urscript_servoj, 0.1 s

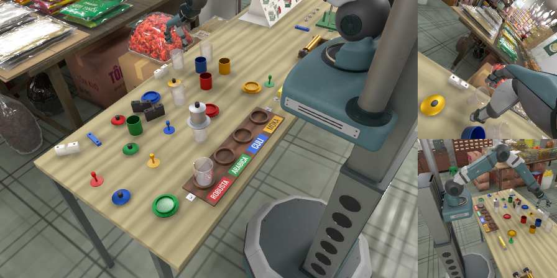R joints 2 55 86 1 0, 727 -10 136, 1 0 -100, 100 -4 1, 79, tips 15 0 125, 24 94 126, 6 93 126. Torso joints 771. Base. Camera -166 754 775, 49 -50 -71, -74 -67 -5
servoj([0.0384, 0.9670, 1.5008, 0.0168, 0.0030])
rq_move(46)
set_thumb([0.015, 0.000, 0.125])
set_index([0.024, 0.094, 0.126])
set_middle([0.006, 0.093, 0.126])
set_torso([0.771])
set_base([0.000, 0.000, 0.0000])

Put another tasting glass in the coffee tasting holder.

servoj([0.0644, 1.0913, 1.3201, 0.0645, -0.0030])
set_thumb([0.015, 0.000, 0.124])
set_middle([0.006, 0.094, 0.126])
set_base([0.000, 0.000, -0.0001])
